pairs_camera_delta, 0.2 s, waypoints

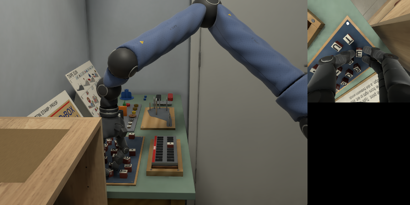R -146 212 968, -3 97 26, -77 14 -62, 20, tips 0 -22 177, 15 21 178, -15 21 178. Base. Camera 523, -1 -96 -29

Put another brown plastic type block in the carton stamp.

position x=+0 y=+0 z=+0 grip=-9 thumb thumb_x=+0 thumb_y=+5 thumb_z=+0 index index_x=+0 index_y=-4 index_z=+0 middle middle_x=+0 middle_y=-4 middle_z=+0 | base forward=+0 left=+0 turn_left=+0.0
